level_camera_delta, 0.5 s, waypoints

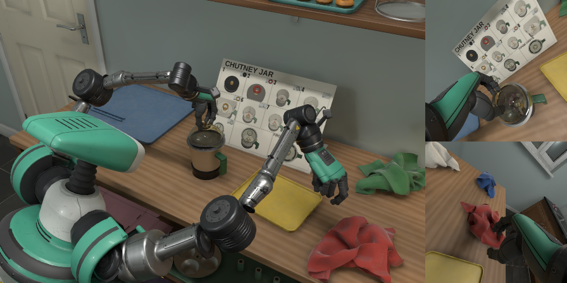R 294 729 781, 0 100 0, 68 0 -73, 39, tips 15 20 124, 24 74 125, 7 74 126, -10 40 66, -22 39 59. L -28 691 1061, -3 100 -2, -53 -3 -85, 32, tips 16 -23 125, 24 -70 125, 6 -69 125, -10 -43 56, -22 -42 51. Base. Camera 878, 0 58 81, 100 0 0

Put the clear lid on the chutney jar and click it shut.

R500500500t500500500i500499500m500500500r500500500l500500500 L502504499500499500485t502478494i498512497m500509497r500500500l500500500 B500500500
